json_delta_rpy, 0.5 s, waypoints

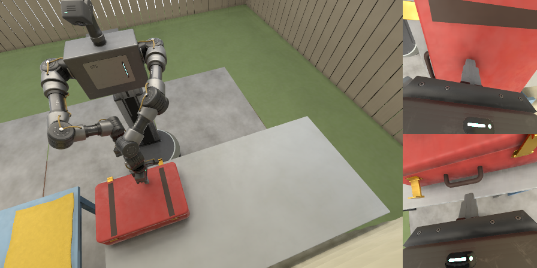R 470 -52 87, 58 10 -81, 6 -99 -8, 0. L 637 20 131, 17 0 -99, 97 -17 17, 0. Base. Camera 1119 200 1146, -55 16 -82, 32 95 -3

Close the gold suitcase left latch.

{"right": {"position": {"x": -6.3, "y": 75.9, "z": -20.0}, "rotation": {"roll": 0.3, "pitch": 0.2, "yaw": 0.2}}, "left": {"position": {"x": 1.7, "y": -0.6, "z": -9.8}, "rotation": {"roll": 0.0, "pitch": 0.1, "yaw": 0.2}}, "base": {"forward": -0.1, "left": 0.0, "turn_left": 0.0}}
